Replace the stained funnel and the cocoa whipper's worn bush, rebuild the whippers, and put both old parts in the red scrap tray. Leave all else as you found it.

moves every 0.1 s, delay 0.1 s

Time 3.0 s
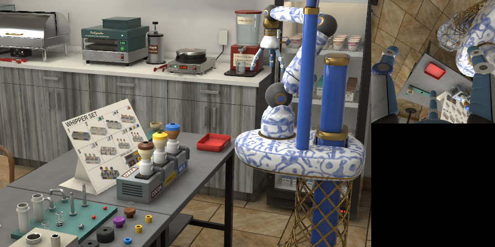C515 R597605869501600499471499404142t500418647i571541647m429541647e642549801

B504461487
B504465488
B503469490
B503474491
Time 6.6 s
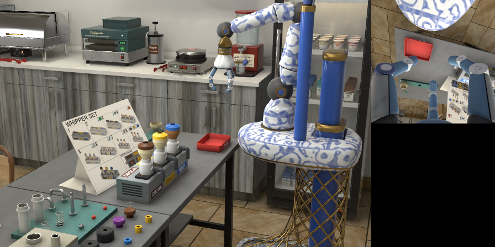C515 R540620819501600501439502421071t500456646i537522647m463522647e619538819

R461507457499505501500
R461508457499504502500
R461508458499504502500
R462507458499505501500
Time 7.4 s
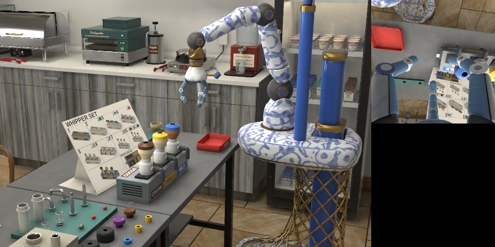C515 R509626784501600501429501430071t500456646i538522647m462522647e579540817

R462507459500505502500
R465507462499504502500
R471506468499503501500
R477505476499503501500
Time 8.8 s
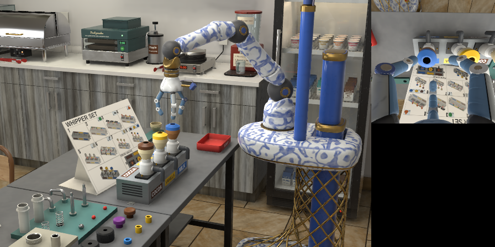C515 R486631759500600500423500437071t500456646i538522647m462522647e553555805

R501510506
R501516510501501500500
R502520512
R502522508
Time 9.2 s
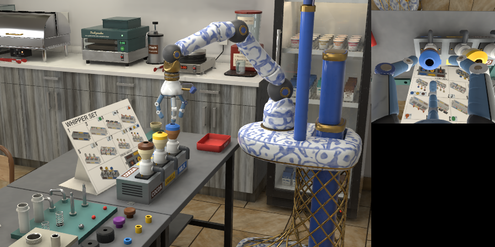C515 R487636761500600500422500437071t500456646i538522647m462522647e553555806

R501520504
R500516501
R500512500
R500506500
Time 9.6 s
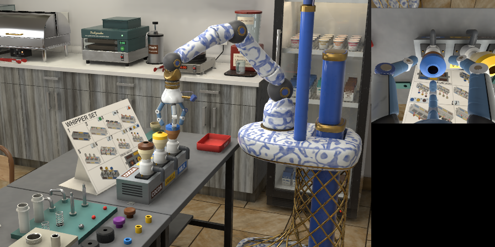C515 R487644763500600501422501437071t500456646i538522647m462522647e552556806

hold
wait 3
Rt500505500i495497500m505497500
Rt500510500i491495500m509495500
Rt500509499i488493498m512493498
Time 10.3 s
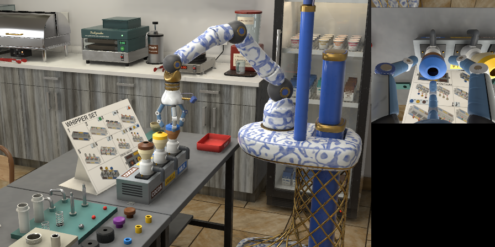C515 R487645763500600501422500437066t500459647i536521647m464521647e551556806

Rt500501500i499499500m501499500
Rt500503499i497498499m503498499
Rt500517495i481489493m519490493
Rt500529489i466480483m534481483
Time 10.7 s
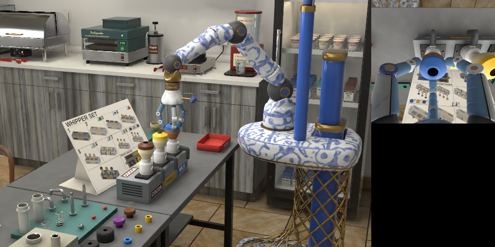C515 R487645763500600501422500437056t500463646i531518646m469518646e551556806

Rt500535484i459476474m540477474
R500497500t500531486i462478477m537479478
R500491500t500527488i467480481m533481482
R501482502t500524490i471482485m530484485
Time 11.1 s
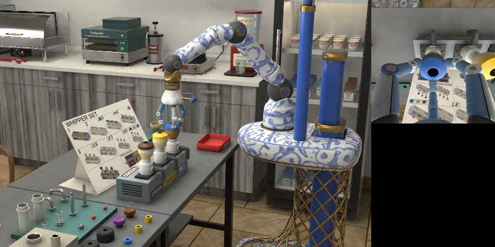C515 R487645763500600501422500437051t500467646i529517646m471516646e551556806

R503474506t500522492i473483487m527485487
R505476513t500521493i474484488m526486488
R508486522t500520493i475484489m525486489
R511503531500500500500i476484489
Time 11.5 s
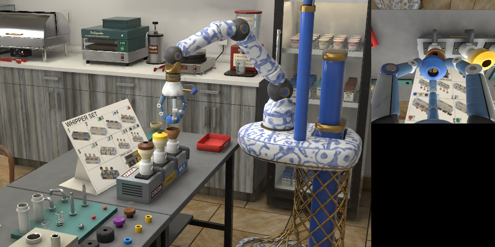C515 R488636765500600500422500437051t500466646i529517646m471516646e555553808

R514520537t500519493i477485489m524487490
R515532540i477486490m523488491
R514537539t500518494
R514541537i478486490m522488491
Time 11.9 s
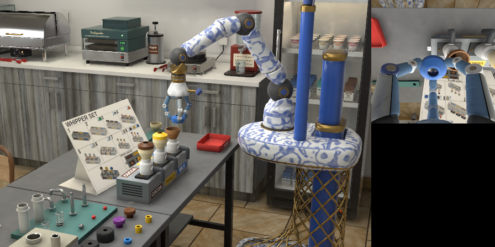C515 R493642780500600500422500437051t500466646i529517646m471517646e561548815

R512544534
R510548529
R509551525i479486491
R507551519t500517494
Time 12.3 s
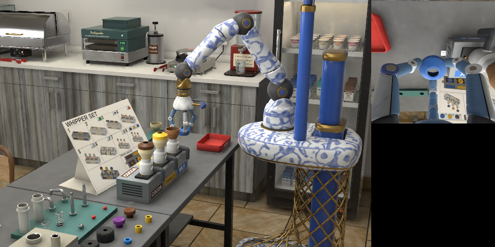C515 R498661794500600500422500437052t500466646i529517646m471517646e559549819

R505551514
R503546507
R501539503
R501527501
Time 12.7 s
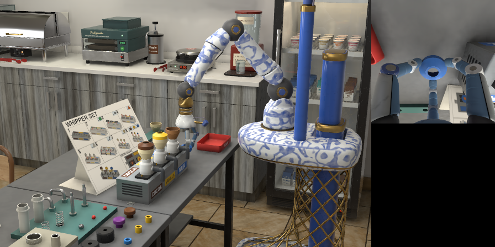C515 R500682800500600500422500437052t500466646i529517646m471517646e549556820

R500518501499500501500t500518494i478485490
R500510500
hold
hold
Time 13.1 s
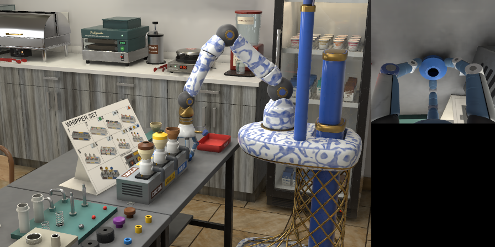C515 R500691801500600499422499437052t500466646i529517646m471517646e544561819

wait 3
Rt500509497i489492496m512494496
R501500500t500501500i499500500m501500500
R501499500t500499500i501500500m499500500
R500498500t500499500i501500500m499501500
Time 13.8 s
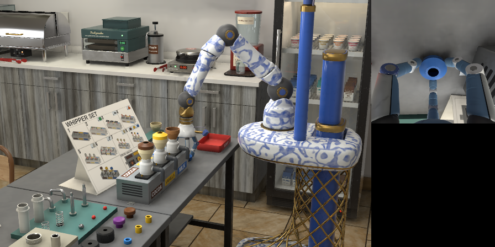C515 R500691801499600499422499437054t500465646i531518646m470517646e544561819

R500494500t500498500i501500500m499501500
R500487500t500498500i502501500m498501500
R501474500t500492500i507504500m494504500
R500463499t500493500i506504500
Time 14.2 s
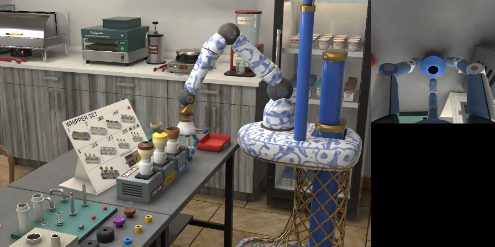C515 R501687801500600499422499437059t500462646i533519646m468519646e545559820

R499453498m495503500
R498446495
R497444491i501500500
R496444487
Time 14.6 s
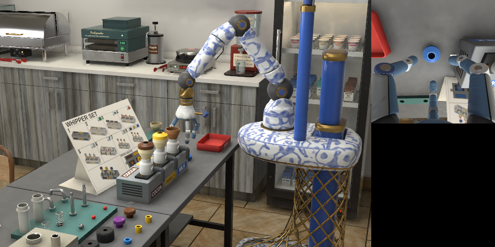C515 R500667799499600499422499437071t500456646i538522646m462522646e556551821

R494448481
R491451474
R488459465
R484467457
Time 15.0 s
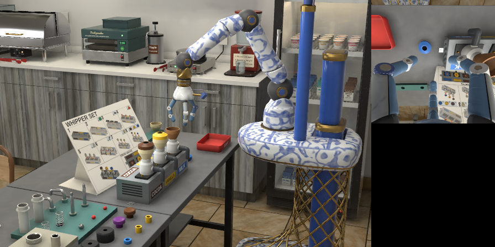C515 R497646791499600499422499437072t500456646i538522646m462522646e565546819

R482477452
R482487451
R485500457
R488511465
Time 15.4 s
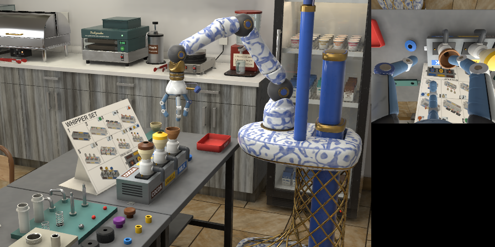C515 R490637771500600500422500437072t500456646i538522646m462522646e559550813

R492521479
R496526491
R499522498
R500514500
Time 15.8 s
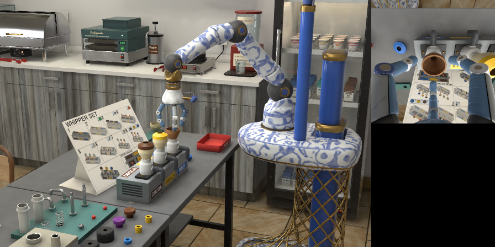C515 R488646763500600500422500437072t500456646i538522646m462522646e552555807

R500506500
hold
hold
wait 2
Rt500505500i495497500m505497500
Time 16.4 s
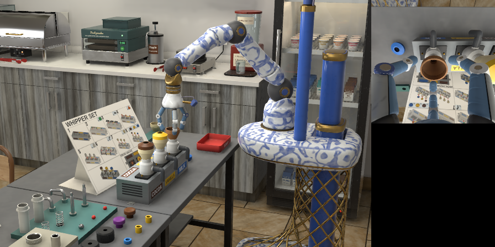C515 R488649763499600499422499437072t500456646i538522646m462522646e551556807

Rt500511500i491495500m509494500
Rt500508499i489494498m511494498
Rt500500501i499500500m501500500
Rt500499500i501501500m499501500
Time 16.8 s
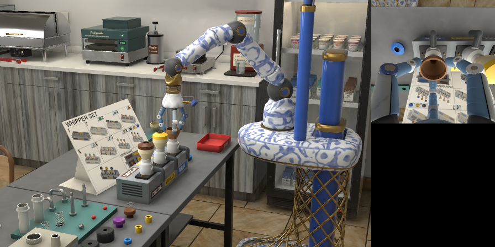C515 R488649763499600499422499437055t500464646i531517646m469517646e551556807

Rt500514496i482490494m517490494
Rt500529489i466480483m534480483
Rt500535483i458476472m542476472
R500497500t500533485i460478475m540478475
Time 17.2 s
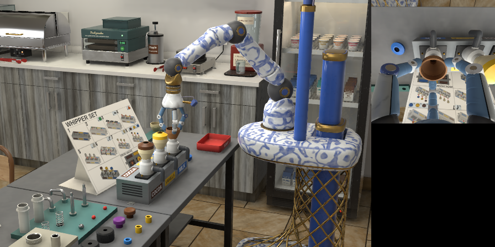C515 R488649763499600499422499437051t500467645i530517646m470515645e551556807

R500491500t500529487i462479478m538481478
R501481502t500527488i465480480m536482480
R503469505t500525490i467481482m534483483
R507468513t500524491i468482484m532484484
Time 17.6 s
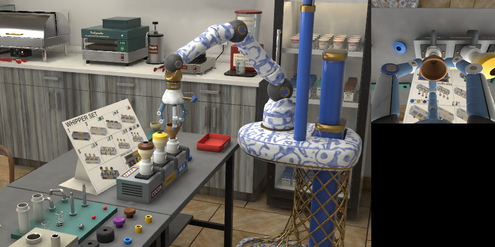C515 R488643764499600499422499437051t500468645i530517646m470516645e552555807

R512475524t500523491i469482484m532485485
R518490535t500522491i469483485m531485485
R523505543501500499500i470483485
R525517548t500522492m530485486
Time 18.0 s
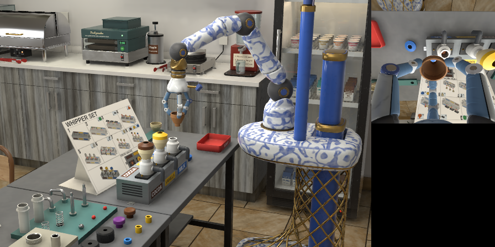C515 R493635775499600499422499437051t500468645i530517646m471516645e560548813

R525523548
R525525548
R525526548
R524526546t500521492i470484486m530486486
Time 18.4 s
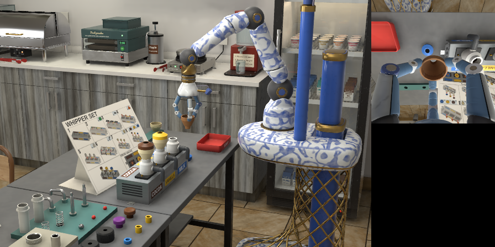C515 R504645795499600499422499437051t500467645i530517646m471516645e570543820

R524527547
R525526547
R524525546
R524525546
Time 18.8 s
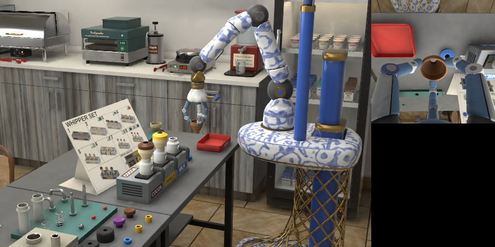C515 R514656815500600499422499437051t500467645i530517646m471516645e576541824

R523525544m530487487
R521522540
R517518532
R512514523
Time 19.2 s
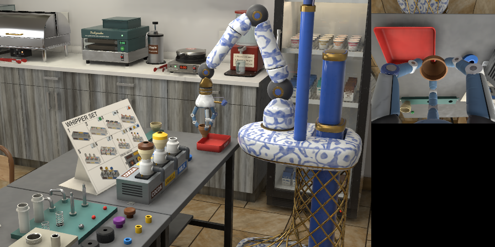C515 R523666833500600499422499437051t500467645i530517646m471517646e576541829

R506510513
R503506506
R501502502501500500500i471485486
hold
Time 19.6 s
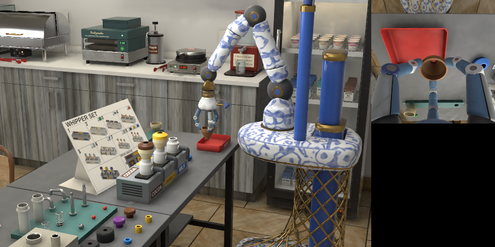C515 R525670838500600499422499437051t500467645i530517646m471517646e574542832

hold
hold
hold
R501503501500502500500
R501508502
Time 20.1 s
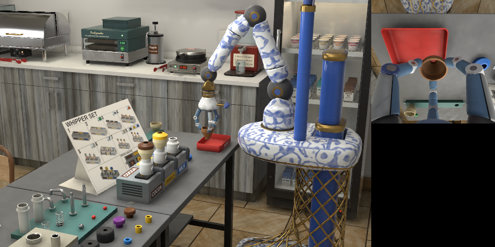C515 R525670838500600500422500437051t500467645i530517646m471517646e574542832

R501514502500502499500
R500517501
R500519500
R500519500
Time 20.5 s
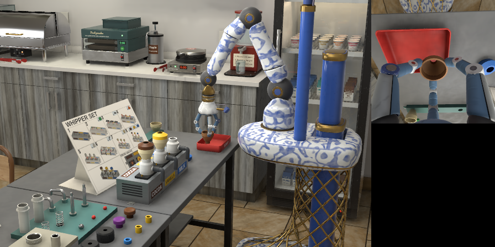C515 R526676838501600500421501439051t500467645i530517646m471517646e570544834

R500515500
R500509500
R501504500
hold
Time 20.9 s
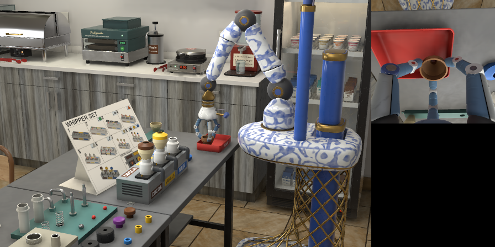C515 R526682838501600500420501439051t500467645i530517646m471517646e564547835

Rt500520493i470485486m530488487
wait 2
Rt500510497i484492495m516493495
R500501500t500499500i499500500m500499500
Ri501500500m499500500
R500499500t500499500i501500500m499501500
R500494500t500499500i501501500m499501500
R499488501t500498500i501501500m499501500
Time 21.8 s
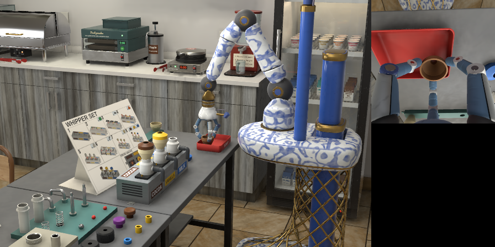C515 R526681838501600500420501439056t500465646i532518646m468518646e564547835

R494483506t500492500i506504500m494504500
R485482514
R474485524t500494501m495503501
R464490533
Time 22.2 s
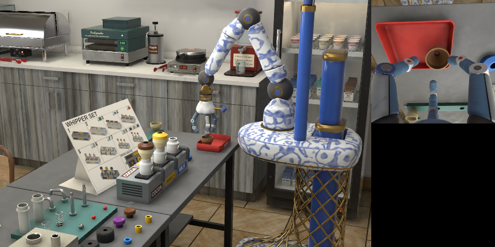C515 R520674844501600500420500439070t500458646i538522646m463522646e567546836

R459495538
R457498540501499501500
R457500539
R458500539
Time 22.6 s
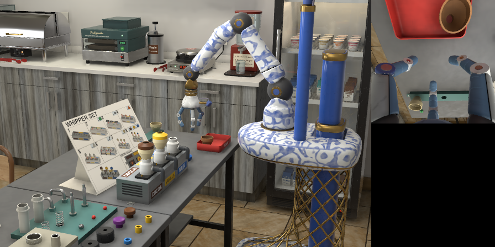C515 R504673858501600500421501439072t500456647i538522646m462522647e561551843

R457501541
R457501540
R456501540
R457501539
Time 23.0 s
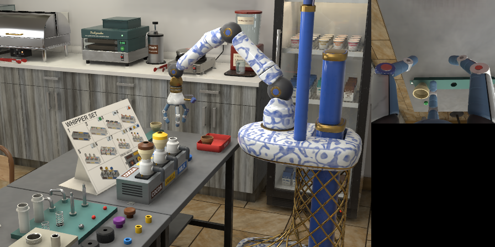C515 R486673874501600500421501438072t500456647i538522646m462522647e550562852

R459501538
R461501536501499501500
R467501530
R473501524
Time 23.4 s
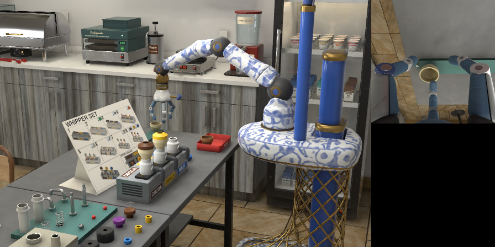C515 R469673889501600500422501438072t500456647i538522646m462522647e540579859

R482500516
R489500509
R494500504500500501500
hold
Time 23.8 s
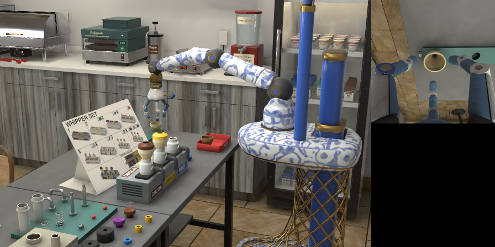C515 R462674895501600500422501438072t500456647i538522646m462522647e535593862

hold
hold
hold
hold
hold
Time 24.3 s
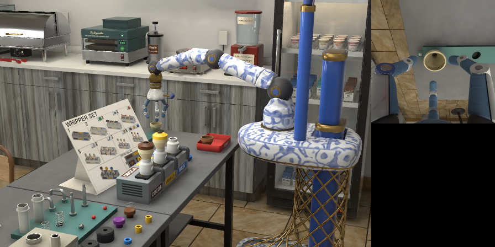C515 R462674895500600500422500438072t500456647i538522646m462522647e534593862

R500504499
R500509498
R500516498
R500519498
R500516499
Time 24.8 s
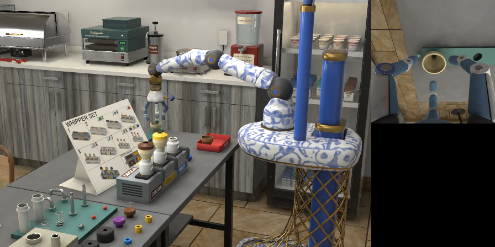C515 R462677895500600500422500438072t500456647i538522646m462522647e534595862

R500510500500500501500
R500505500
hold
hold
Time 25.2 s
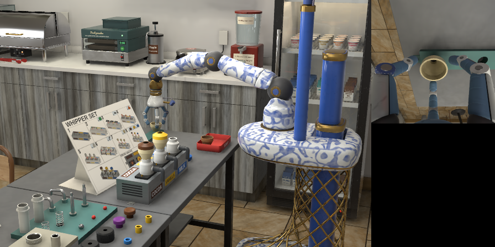C515 R462682894500600500422500438072t500456647i538522646m462522647e533596862

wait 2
Rt500506500i495497501m505497500
Rt500511500i491495501m510494500
Rt500505499i494497499m506496499
Rt500517495i479488493m521488493
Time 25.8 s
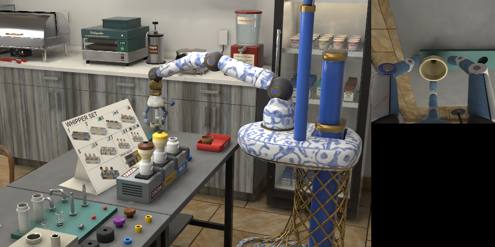C515 R462682894500600500422500438062t500462647i534520647m466520647e533596862

Rt500503500i499500500m501500500
Rt500512497i485491496m515492495
Rt500524491i470483486m530483485
Rt500531486i462478477m538478477
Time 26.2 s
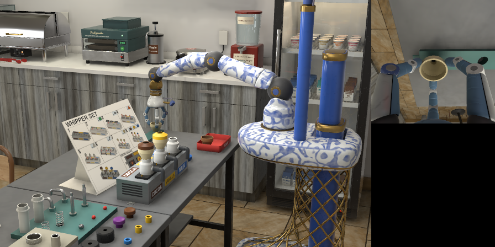C515 R462682894500600500422500438053t500466646i530518646m470517646e533596862

R500496500t500527488i466480481m534481481
R500491500t500524490i469482484m530483484
R501481499t500521492i471484487m528484487
R501469496t500520493i473485488m526485488
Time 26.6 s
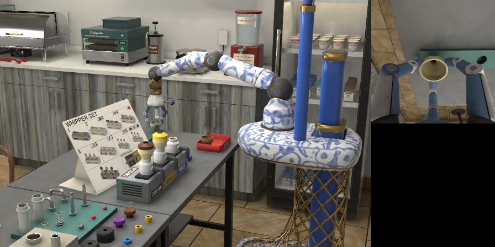C515 R462681894500600500422500438051t500467646i530517646m471517646e534595862

R503462487t500519493
R505459474i474485488m525486489
R507462462i475486489
R509469453t500519493m524486489
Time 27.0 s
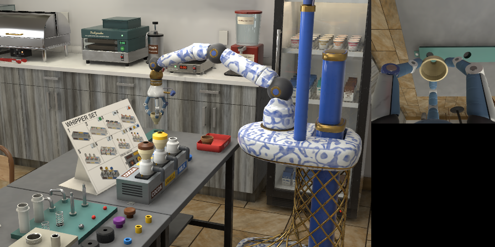C515 R463667889499600500422500438051t500467646i530517646m471517646e537584859

R510479448
R510485445
R510489444
R510491444
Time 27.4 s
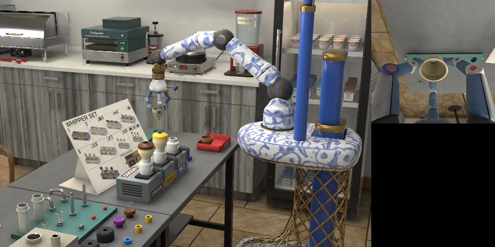C515 R467656865499600501422499438051t500467646i530518646m471517646e544565846

R510491444
R510491444499499499500
R510491444t500518494m524487490
R510491444
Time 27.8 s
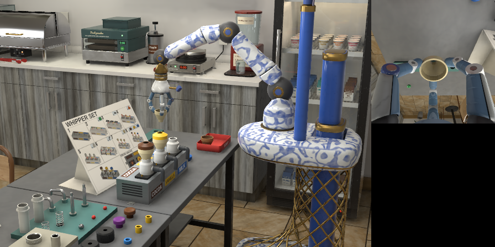C515 R471653845499600500422500437051t500467646i530518646m471517646e548559838

R511490445
R511491445
R510491445m524488490
R510491445i476487490
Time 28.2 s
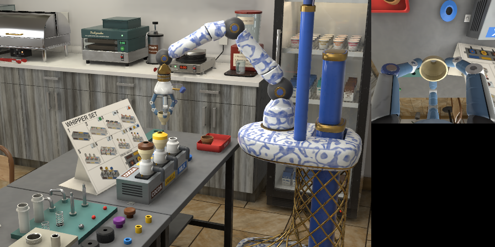C515 R476649822499600500422500437052t500467646i530517646m471517646e552554828

R510491444t500518494m523488491
R511490444
R510491445
R510491445
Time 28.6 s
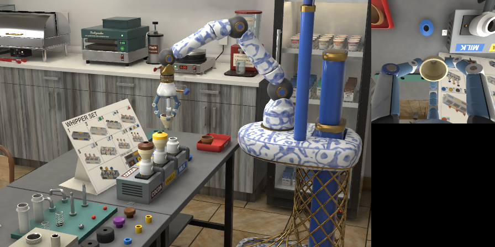C515 R481645798500600501422500437052t500467646i530517646m471517646e554552819

R510492445
R510493448
R509496454
R507499462t500517494i477488490m522488491
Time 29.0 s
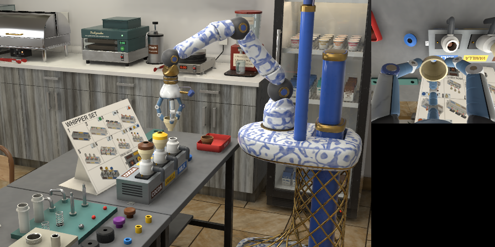C515 R485642776500600501422500437052t500467646i530517646m471517646e554553811

R504502473
R503505485
R501505495i476487490m523488491
hold
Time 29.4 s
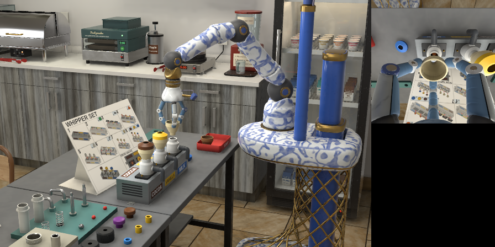C515 R487642764500600501422500437052t500467646i530518646m471517646e553555805

hold
hold
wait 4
R500500500
R500502500
